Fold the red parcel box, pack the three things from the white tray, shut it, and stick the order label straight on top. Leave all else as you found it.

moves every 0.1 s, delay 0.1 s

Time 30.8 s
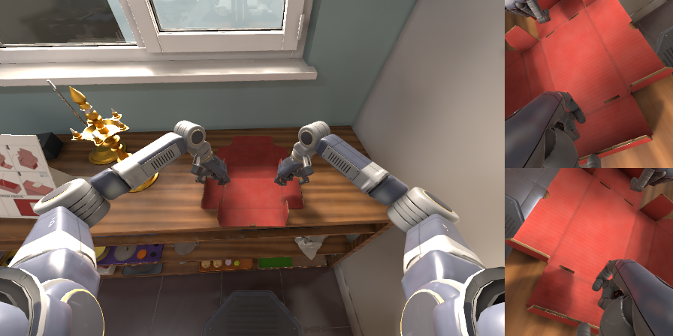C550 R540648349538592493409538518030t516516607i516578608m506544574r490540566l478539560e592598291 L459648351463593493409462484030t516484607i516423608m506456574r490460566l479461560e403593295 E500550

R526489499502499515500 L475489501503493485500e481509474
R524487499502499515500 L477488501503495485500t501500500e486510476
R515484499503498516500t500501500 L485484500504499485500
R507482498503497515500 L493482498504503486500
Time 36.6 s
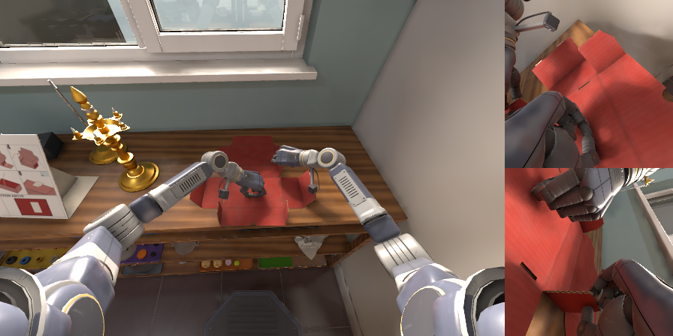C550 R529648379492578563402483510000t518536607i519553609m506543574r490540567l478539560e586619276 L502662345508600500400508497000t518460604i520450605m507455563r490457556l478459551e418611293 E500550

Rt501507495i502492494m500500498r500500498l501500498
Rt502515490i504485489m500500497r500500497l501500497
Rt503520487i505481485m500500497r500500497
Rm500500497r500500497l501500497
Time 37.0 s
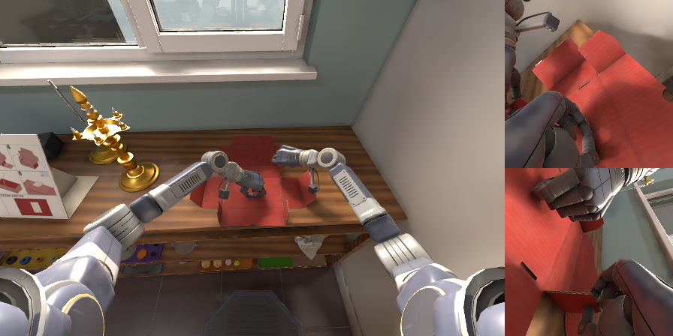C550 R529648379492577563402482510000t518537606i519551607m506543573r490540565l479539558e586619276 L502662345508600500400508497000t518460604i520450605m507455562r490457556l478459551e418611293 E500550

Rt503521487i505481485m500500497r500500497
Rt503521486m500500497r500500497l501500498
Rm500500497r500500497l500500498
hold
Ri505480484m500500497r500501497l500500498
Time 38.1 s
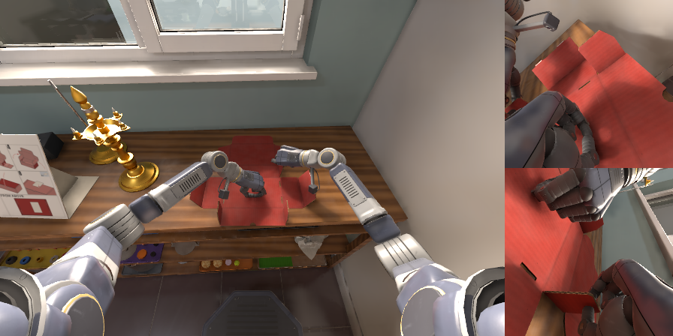C550 R529648379492577563402482509000t518537606i519551608m507544563r490541557l479540552e586619275 L502662345508600500400508497000t518460604i520450605m507455562r490457556l478459551e418611293 E500550

R499494483500499500500r500501499l500501499 L500510498500500501500
R498495481498499500500
R497496480496498500500e505501491
R497499480495498500500e505500492
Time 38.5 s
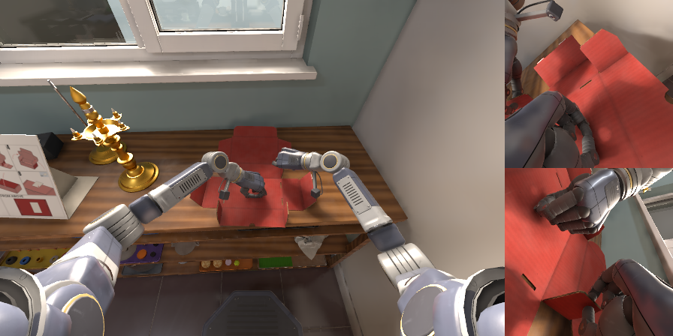C550 R529646372492577563402483508000t517537607i519551609m507545563r490542556l478541551e587621271 L502661344507600501400507498000t518460604i520450605m507455562r490457556l478459551e418611292 E500550

R498501480494498500500e503502492
R498504480493498501500e502503492
R498507481493498501500e502503493
R498511482493497500500
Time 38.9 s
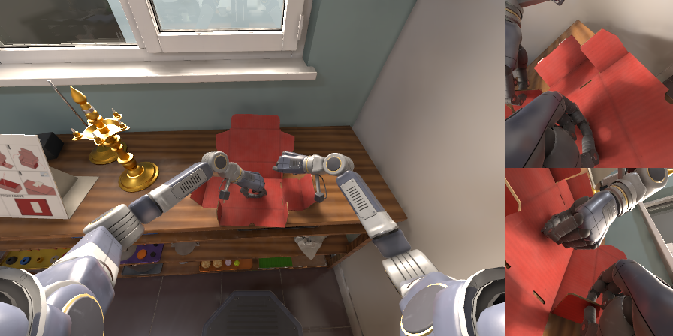C550 R529645365490582557402482507000t515538606i519551609m507545563r490542556l478541551e588621268 L502662344508600501400508498000t518460604i520450605m507455562r490457556l478459551e418611293 E500550

R499513483493497500500
R499516484493497500500t507519487i506480481r500501500
R498518486493497500500
R499516490494498500500t506518490
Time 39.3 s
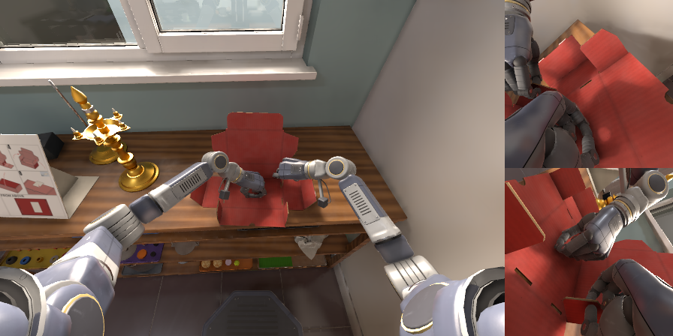C550 R528649357487586549402482505000t515539604i519552610m507545563r490543556l478541551e588623265 L502661345508600501400508498000t518460604i520450605m507455562r490457556l478459551e418611293 E500550

R499511496496499499500
R499507500
hold
hold
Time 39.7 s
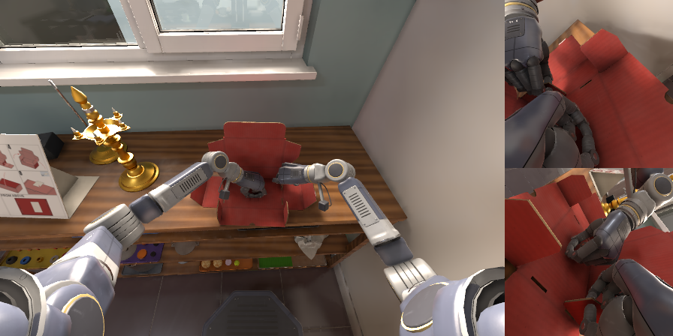C550 R528651355486588545402482505000t516539603i519552609m507545563r490543556l478541551e588623264 L502661345508600501400508498000t518460604i520450605m507455562r490457556l478459551e418611293 E500550

Rt503509496i503488491
Rt500501500i500499500
Rt500498500i500501500
Rt500497500i500503500
Rt500496501i499504500
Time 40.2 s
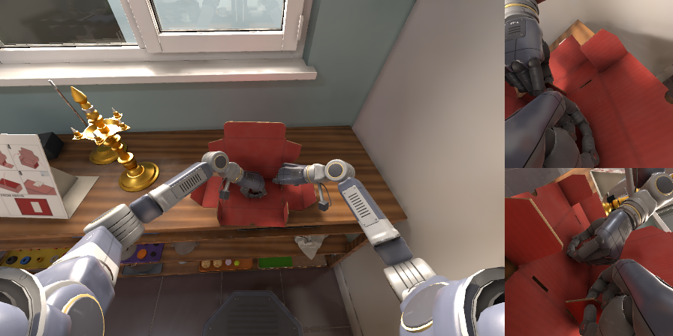C550 R528652355487588545402483505000t516537603i519553610m507545562r490543556l478541551e588623264 L502661345508600501400508498000t518460604i520450605m507455562r490457556l478459551e418611293 E500550

Rt500492502i498511500m500499503r500499502l500499501
Rt500489503i498513499m500499505r500500504l501498505
Rt501493502m500499511r500499503l500499504
Rt501498501i500504499r500498506l500499503
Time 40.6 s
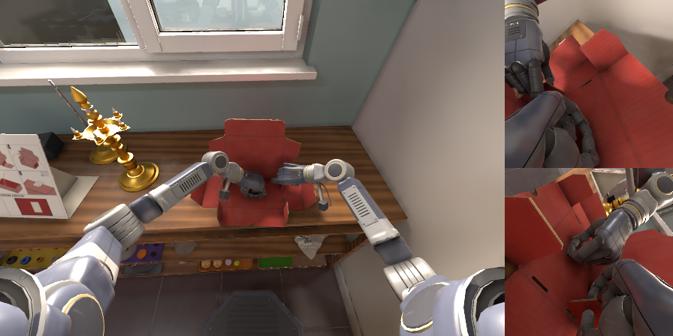C550 R528651355486588545402482505012t516527606i517565609m507544565r490542559l478540554e588623264 L502661345508600501400508498000t518460604i520450605m507455562r490457556l478459551e418611293 E500550

Rt501500500i500501499m499500508l501499504
Rm499501508r500499505
Rm499501509r500500502l501500503
Rm500501509r500500502
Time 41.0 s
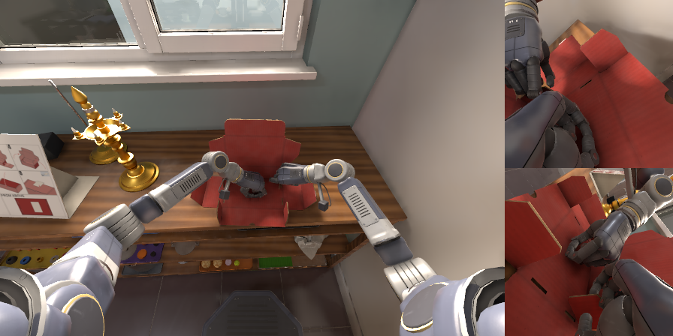C550 R528651355486588545402482505014t517527606i517568608m506544572r490540564l479539558e588623265 L502661345508600501400508498000t518460604i520450605m507455562r490457556l478459551e418611293 E500550

Rm500500507r500500501
R502498494l500500501
R502484479i500498499
R500474464m500501502
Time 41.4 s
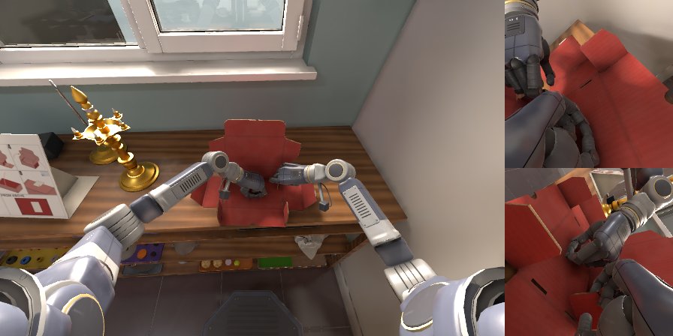C550 R528650353487588545402483505015t517526606i517569608m506544579r490540566l479539559e588623263 L502661345508600501400508498000t518460604i520450605m507455562r490457556l478459551e418611293 E500550

R502475456499499500500m500501497e500507469
R503484452m500501496e494509463
R502495450498500500500m500500496e479516455
R501505456e463519455
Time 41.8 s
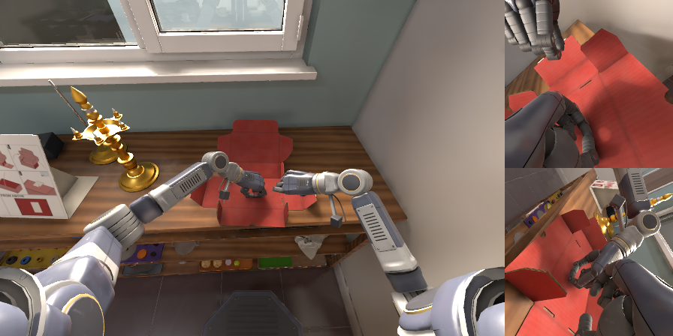C550 R529640332486589544402483504015t517526606i517568607m506545577r490540566l479539560e583630243 L502662345508600501400508498000t518460604i520450605m507455562r490457556l478459551e418611293 E500550

R500513469m500499498e469511463
R499518484e494500476
R499522497e512494489
R500518502e513494498
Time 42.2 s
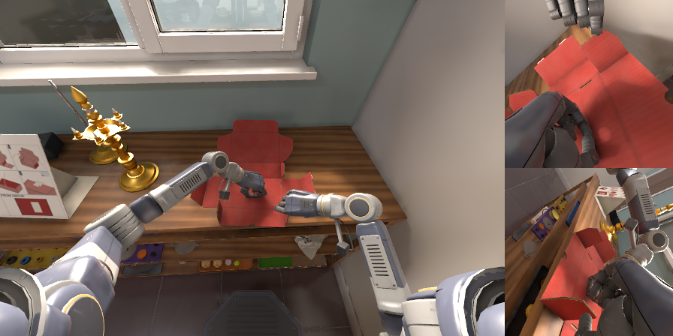C550 R529645321486589544402482505014t517526606i517568607m506544575r490540566l479539560e576632233 L502662345508600501400508498000t518460604i520450605m507455562r490457556l478459551e418611293 E500550

R499508502
R500503501
hold
Rm500499501
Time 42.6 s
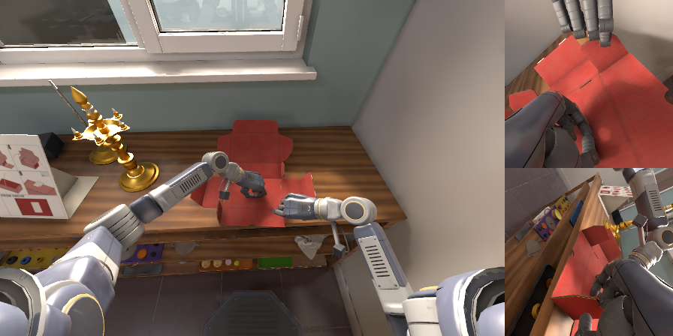C550 R528649322486589543402482505014t517526606i517568607m506544573r490540566l479539560e580631232 L502662345508600501400508498000t518460604i520450605m507455562r490457556l478459551e418611293 E500550

R500503499500501500500t500505500i500495500m500500501
R499502496500503500500e506496493
R499502496500503499500i500495500e508496493
R500502498i501495500
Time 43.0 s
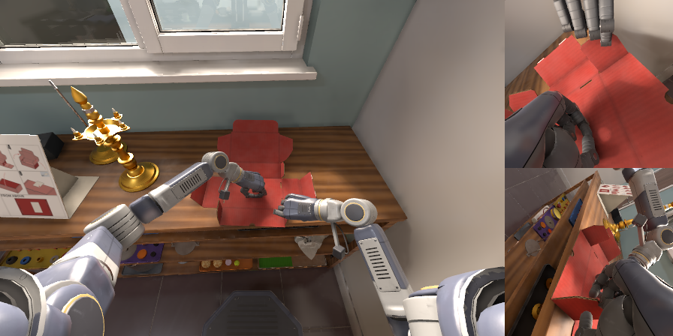C550 R528649321487589543402482507009t517530606i518564608m506544573r490540566l479539560e581630230 L502662345508600501400508498000t518460604i520450605m507455562r490457556l478459551e418611293 E500550

Rt500501500i501495500
Rt500502500i501495500
Rt500503500i500495500
Rt500504500i500495500
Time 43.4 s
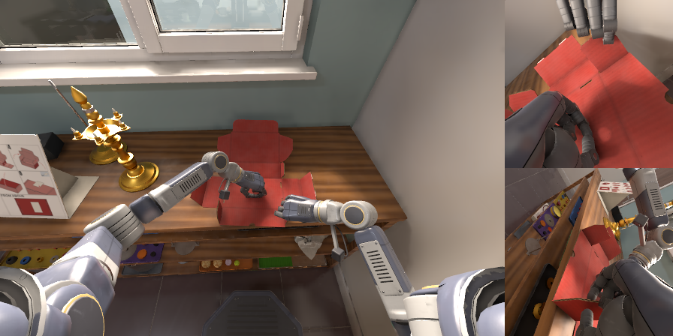C550 R528649320488589544402483508003t517533606i519557608m506544573r490540566l479539560e582629230 L502662345508600501400508498000t518460604i520450605m507455562r490457556l478459551e418611293 E500550

Ri500495500
Rt500503500i500498500
Rt500503500i500500499
Rt500503500
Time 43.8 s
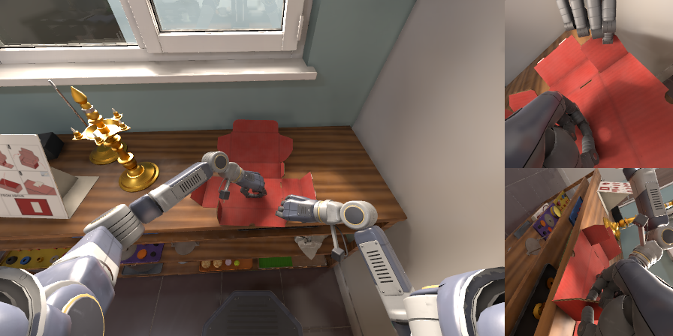C550 R528649320488589544402483508000t517537606i519554609m506544573r490540566l479539560e582629230 L502662345508600501400508498000t518460604i520450605m507455562r490457556l478459551e418611293 E500550

R500500503499500500500t500504500e502500504
R499496509498500501500t500504500e503500514
R499493515498500501500t500503498i500497498
R499493516498500500500t501510493i502489494m500500498r500500497l500501498
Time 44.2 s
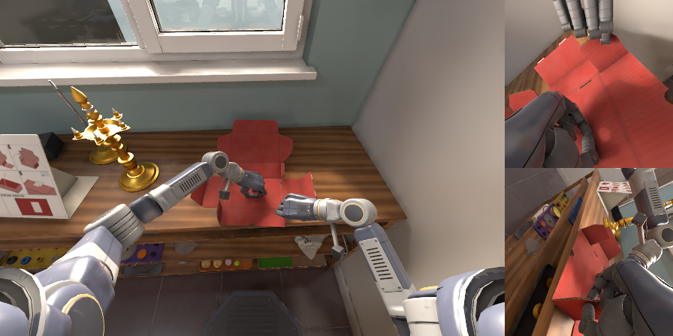C550 R528648323487590542402482508000t518540607i519555608m506544574r490540566l479539560e582630235 L502662345508600501400508498000t518460604i520450605m507455562r490457556l478459551e418611293 E500550

R499494517498500500500t501511492i502488493m500500497l501500497e500501523
R500495518498500500500t501510494i501490494m500500497r500500497l501500497e501500523
R500497518498500500500t501512492i500489493m500500497r500500497l501500497
R500499518498500500500t501514491i500487491m500500497r500500497
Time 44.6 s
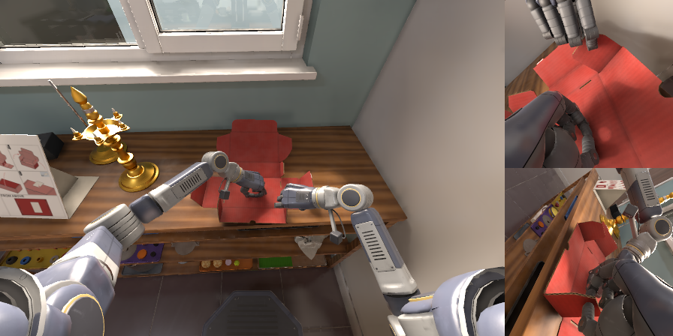C550 R528646329487591538402483508000t519540606i522554607m506544571r490540563l479539557e584629245 L502662345508600501400508497000t518460604i520450605m507455562r490457556l478459551e418611293 E500550

R501502518498500501500t501516489i501485489m500500497r500500497l500500498
R501504519t503518488i504483487m500500497r500500497l500500498
R500506519499500500500t503519486i504481485m500500497l500500498
R500508517498500500500t503519487m500500497r500501498l500501498
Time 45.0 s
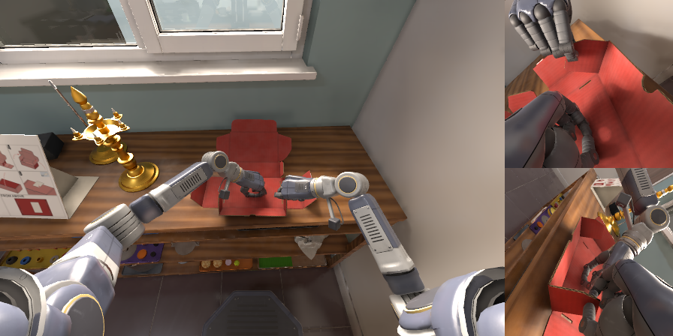C550 R528647336486593535402482508000t518540605i519554608m506544567r490540559l479539554e588626254 L502662345508600501400508497000t518460604i520450605m507455562r490457556l478459551e418611293 E500550

R501510516498500500500m500500497r500501498
R500513515498500500500i504481485m500501498l500501499
R500514514498500500500
R500515512498500500500t504518489m500501499r499501499l500501499
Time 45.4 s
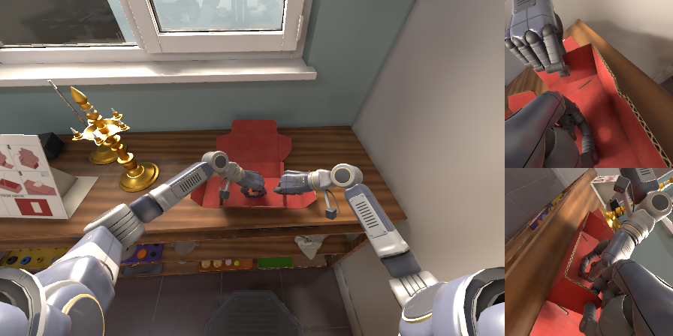C550 R528650343486594532402483508000t517541604i519554608m506545563r490541557l479541552e589624260 L502662345508600501400508497000t518460604i520450605m507455562r490457556l478459551e418611293 E500550

R500513508
R500508504
R500505501500501500500i505481484r500502499
hold
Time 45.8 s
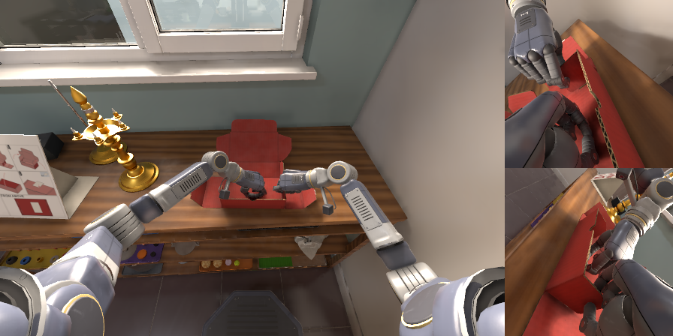C550 R528654345486594530402483508000t517541605i519554608m506546562r490542556l478541551e589623262 L502662345508600501400508497000t518460604i520450605m507455562r490457556l478459551e418611293 E500550

hold
L499489498499501499500t502484491i503513492m500500501r499500501e496494503
L499467499499502497500t501495498i500501498m500502504r500502503l500501501e492488506
L495452504499502493500t500511501i498486501m500501506r500502505l501502506e490488505
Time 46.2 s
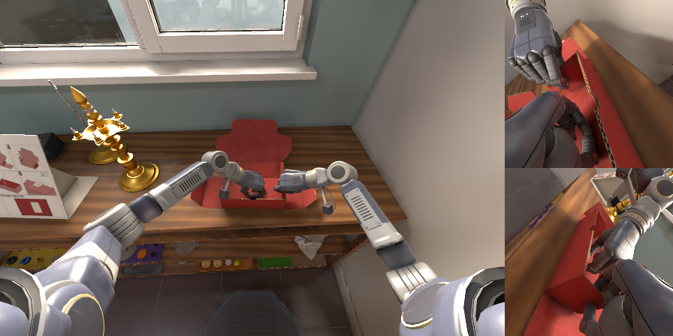C550 R528654345485594529402482508000t517541605i519554608m506546562r490543556l478541551e589623262 L502660344508600500400508498000t518460605i520450606m507455563r490457556l478459551e417610293 E500550

L488453506498502490500t499516502i497481501m500501506r500502508l500502505e490492502
L480459509497501487500t499514501i498484502e490495498
L474468513495501486500t499508501m500500506r500500504l500500502
L467485518495501488500r500500502
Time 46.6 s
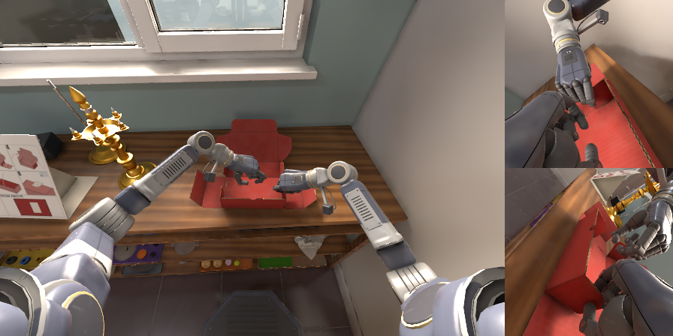C550 R528653345486594530402482508000t517541605i519554608m506546562r490543556l478541551e589623261 L498640347522598497402522500014t517473606i517432607m507456570r490460564l478461556e412606293 E500550

L463500521496500491500l501500502
L461506522496500492500
Rt504518490i505480483 L460507521496500492500l500500502
L461506521496500492500l500500501
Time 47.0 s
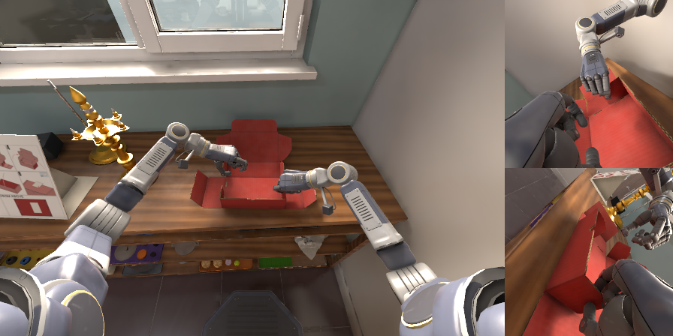C550 R528654345486594530402482508000t517541605i519554608m506546562r490543556l478541551e589623261 L483637356537592490407537498018t517476607i517430607m507456574r490460566l479461559e411605293 E500550

L464505520496500493500
L478503512498500496500
hold
hold
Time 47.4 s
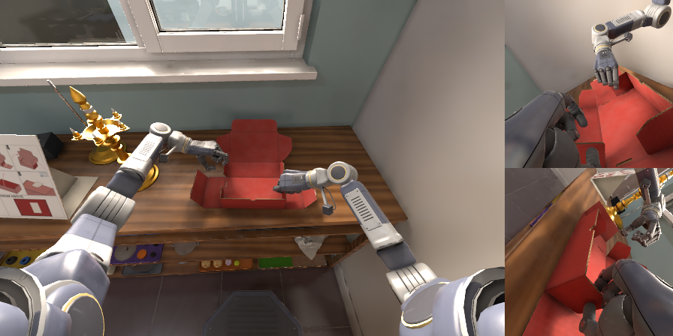C550 R528654345486594530402483508000t518541605i519554608m506546562r490543556l478541551e589623261 L469639364547587486412547496018t516476607i517430607m507456574r490460566l479461560e415600299 E500550

hold
Lt501500500
Lt513494503i499491505m499500505r500500501
Lt536476500i500469509m498489532r499500517l500501506
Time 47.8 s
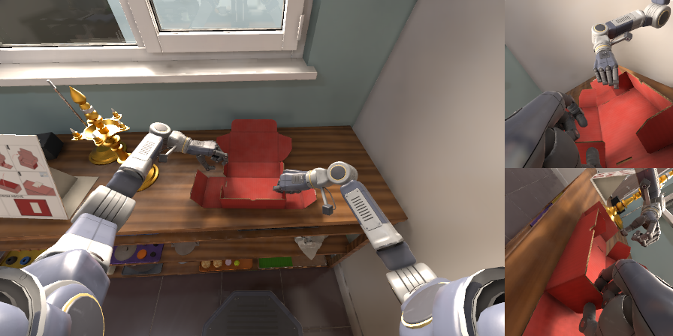C550 R528654345486594530402482508000t518541605i519554608m506546562r490543556l478541551e589623261 L469639364546587486412546496018t518476607i517430608m507456575r490460566l479461560e415600299 E500550

L500500499t546457489i502445500m497446550r496473548l497492530
Lt535445475i507446489m498403527r493421545l487458543
Rt503517491i505480482 Lt506444467i509462481m500406491r494403512l478424521
Lt489462476i507486490r496428482l483433497
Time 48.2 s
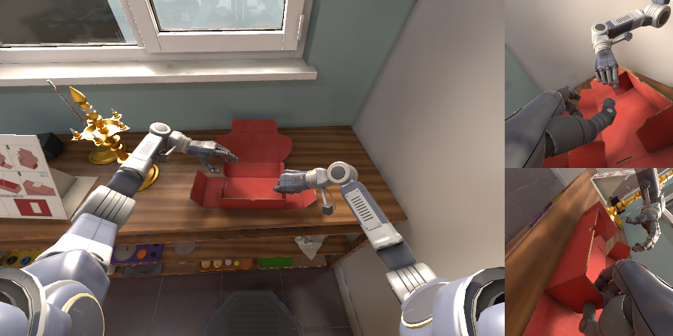C550 R528654345486594530402482508000t518540605i519554608m506546562r490543556l478541551e589623261 L469639364546587486411546496037t571415585i523364604m503364617r483387618l464418605e415600299 E500550

Lt487482489i504493493l493462483
Lt492494497m500496495r500491491l501489492
L499503500500499500500t496498499r500497496l502493494
L496520505500494500500t497499500
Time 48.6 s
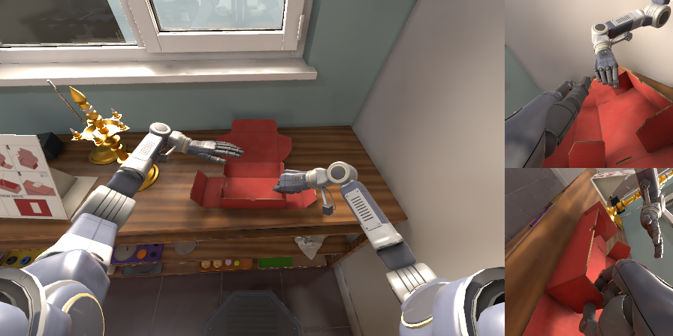C550 R528654345486594530402482508000t517540605i519554608m506546562r490543556l478541551e589623261 L468640364546587486411546496030t557396574i527357597m504347602r482356598l459379588e415600299 E500550

L493536510500489500500r500499499e506506500
L494535508500490500500l500499498e506506499
L496525503500493500500l500499498e504507498
L499516497l500500499e502507496
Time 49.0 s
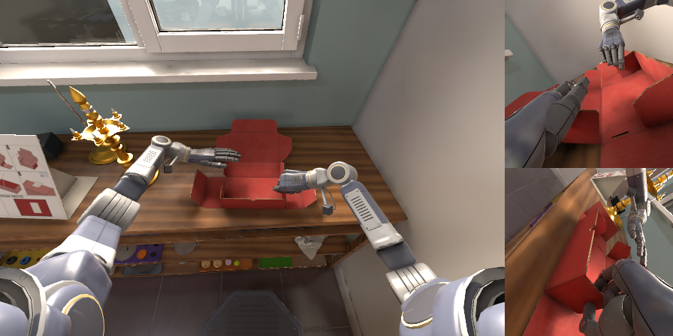C550 R528654345486594530402482508000t517540605i519554608m506546562r490543556l478541551e589623261 L466653368548587491413547484030t555396574i527357597m504347602r482355597l460377585e417603298 E500550

L499510493l500500501e500505497
Ri505480481 L499505490501504500500
L500502487501507500500
L501500486500508500500
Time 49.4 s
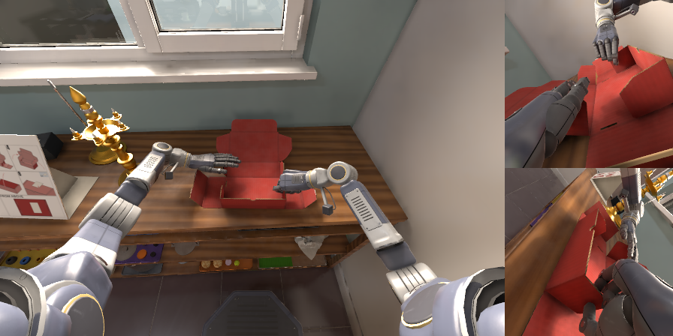C550 R528654345486594530402482508000t517540605i519554608m506546562r490543556l478541551e589623261 L466657365548587491413547487030t555396574i527357597m504346601r482355597l460377585e417605297 E500550

L500500484499507500500l500499499
L501501485500506501500m501501501
L501502485500504501500
L502503484500502500500
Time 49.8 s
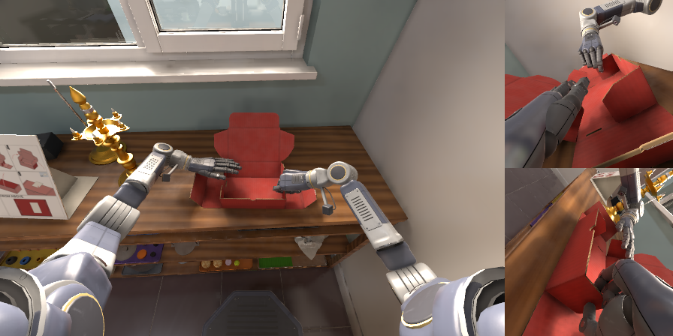C550 R528654345486594530402482508000t518540605i519554608m506546562r490543556l478541551e589623261 L466657358546587486411546495030t555396574i527357597m504347601r482355597l460376584e415607294 E500550

Rt503517492i505479480 L502504484m500501501l500500499
L503504485m500500501l500501501
L503506484l501502502
L502508484
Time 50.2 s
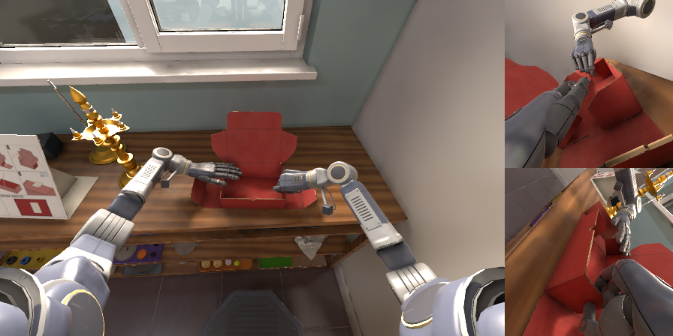C550 R528654345486594530402482508000t518541605i519554608m506546562r490543556l478541551e589623261 L467658352547587487412547496030t555396574i527357597m505346602r482355597l460375583e412612288 E500550

L502510484499500501500m499500500l501502502
L502512485500500501500m500499499l500503503
L502512487e497506490
L501509492m500501500l499503503
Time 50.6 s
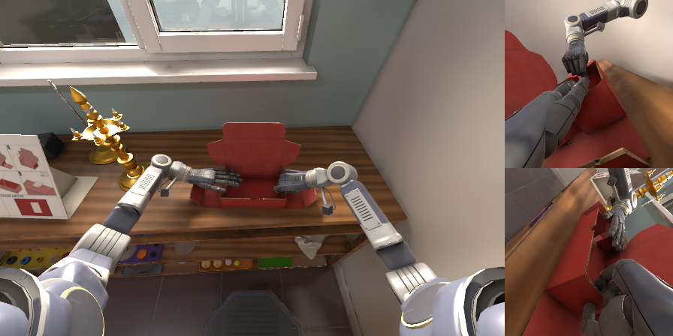C550 R528654346486594530402482509000t518541605i519554608m506546562r490543556l478541551e589623261 L468660347548587490412548498030t555396574i527357597m504346601r482355597l462376584e410616281 E500550

L500507497t499499500l498503502
Ll498503501
Rt504516493 Lt501500500l498503502
Lm500499500l498501500
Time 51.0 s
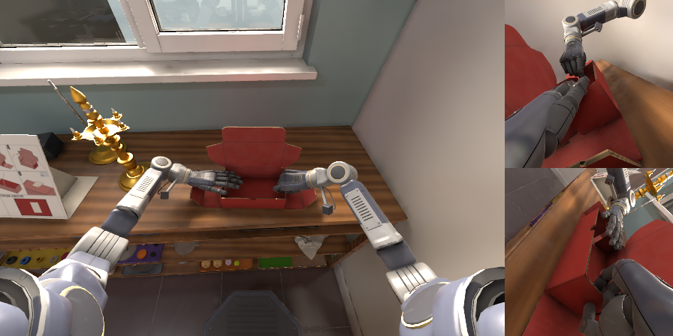C550 R528654345486594530402482509000t518541605i519554608m506546562r490543556l478541551e589623261 L468660346548587489412548498028t555395574i527357597m504347602r482355597l460376584e410616281 E500550

Ll499500499
R500502498t503512495i504483486 Lt501501501l500500499
R501500499t501504499i501493496 Lt501502502l501502501
R501499499t500499500i500501500 Ll501503503
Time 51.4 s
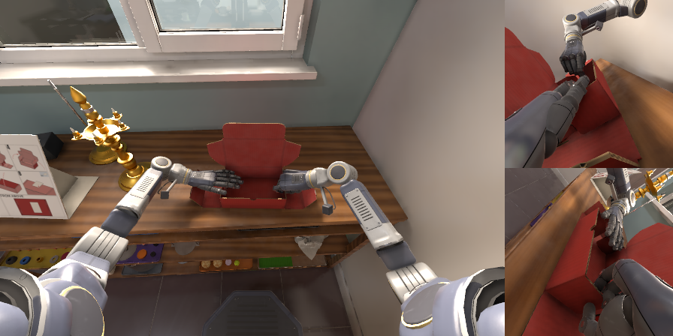C550 R528653345486594530402483508000t517540605i519554608m506545562r490543556l478541551e589623261 L468660346547587488412547497029t556395573i527357597m504346602r482355597l458376581e410616281 E500550

Rt500498500i500502500 Ll501503504
Rt500496501i500504500 Lt500501502l501502504
Rt500495501i500504500 L501505498500501501500t499501503l502502504
R500497498t500488501i499512499m500499505r500498504l500500503 L501505498t499501503
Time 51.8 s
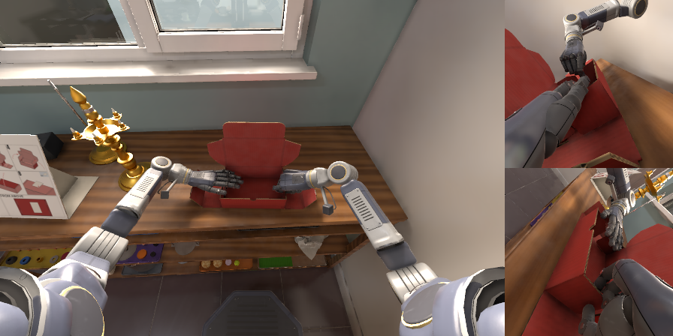C550 R529653345486594530402483508000t517536606i519558608m506545562r490543556l478541551e589623261 L468660346547587489412547497029t556396573i527357597m504346602r482355597l460377583e410616281 E500550

R500480493t499488500i498512499l500499503
R504463489499500501500m500498508r500498506l501498506e512491502 Ll501503504
R518464493496500503500t500496500m500499507l500499503 Ll501504505
R533475500492500505500r500500504l500500503 Lt500502503l500503504
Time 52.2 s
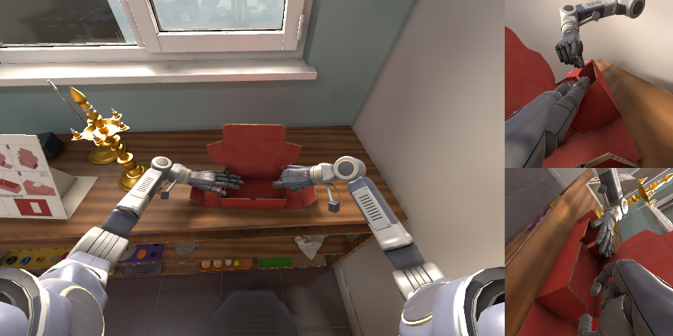C550 R532641342484595528402481509016t517525606i517570607m506543571r490541562l478540556e593620261 L468660346548587489412548497029t556396574i527357597m504346602r482355597l461378585e410616281 E500550

R543486506489500507500m500501503r500500502l500500502 Ll500503504
R548494510488501508500r500500502 Lt500502503
R549496511487501508500m500500501r500500502 Ll499502502
R545496510488500507500l501500501e513479517 L500506499l499501502
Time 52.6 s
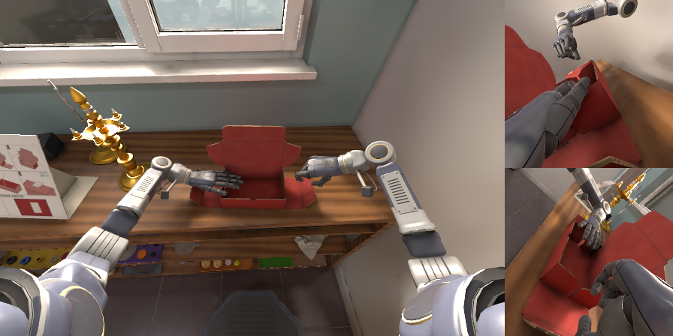C550 R549637345474596514405472514018t517524606i517570607m506544574r490541565l478540558e597616264 L468660346548587489412548498030t556396575i527357597m504346602r482355597l461378586e410616281 E500550

R527498506e509485512 Lt500501502
R508499502498500500500 Ll499502502
Rl500499501 Ll499504504
Lt499500501l499506506
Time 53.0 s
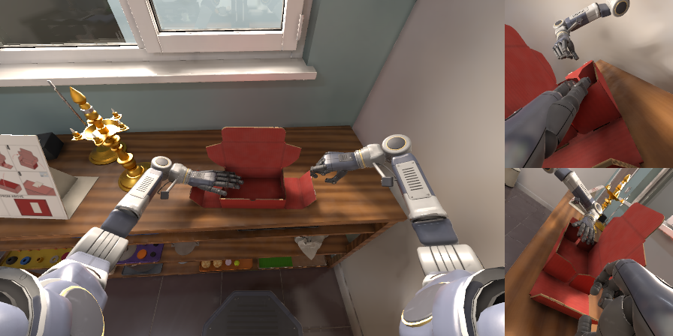C550 R559636347469595505406469516017t517524606i517570607m506543574r490541566l479539559e601610269 L468660346548587490412548498031t557397575i527357597m504346602r482355597l461377585e410616281 E500550

R499501500500500500500 Lt500500501l498502502
hold
Rt500499501i500501502 Ll498501500
Rt500494509i500508511m499501512 Lt498500501l498501500
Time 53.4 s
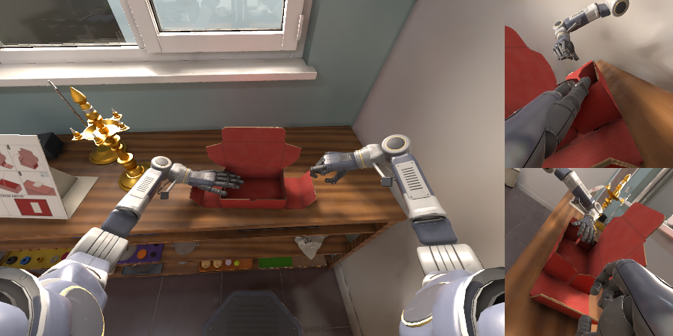C550 R559637347469595505406469516018t517524607i517570608m506543574r490541566l479539560e601610269 L468660346548587490412548499030t557397575i527357597m504346602r482355597l460377586e410616281 E500550

Rt502481517i501522517m498514535
Rt499472515i504529513m499537546 Ll498502500
Rt500472506i506521505m501557534 Lt498500501l498502500
Rt498484500i505508500m502545514 Ll499502500
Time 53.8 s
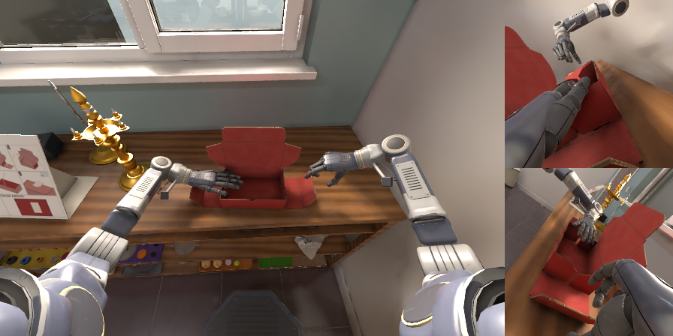C550 R559637347469595505406469516069t518500624i519599626m505569619r490541566l479539560e601610269 L468660346548587490412548499030t556396574i527357597m504346602r482355597l460377586e410616281 E500550

Rt498492499i503504499m501526502 Lt498500501l499501499
Rm500510499 Lt497500501l499501498
Ri501503499 Ll498500497
Lt500500502
